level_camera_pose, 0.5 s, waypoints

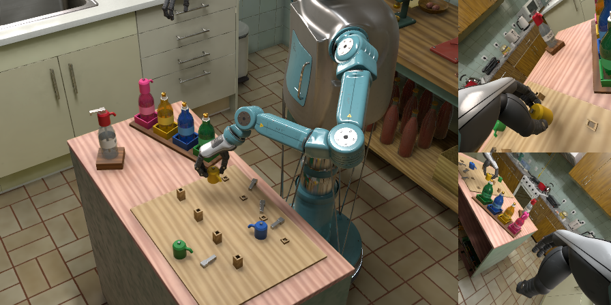R -190 934 1962, 0 100 0, -61 -1 -80, 67, tips 15 5 124, 21 88 125, 4 87 125. L -47 1113 1267, 0 100 0, 99 0 16, 30, tips 15 -23 124, 24 -67 125, 7 -69 125. Base. Camera 2098, 0 63 77, 100 0 0
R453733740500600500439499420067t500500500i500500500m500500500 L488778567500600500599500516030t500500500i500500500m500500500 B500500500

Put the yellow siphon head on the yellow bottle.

Ri500501500 L468757605500600500595500469015t501491498i499505499m500503499
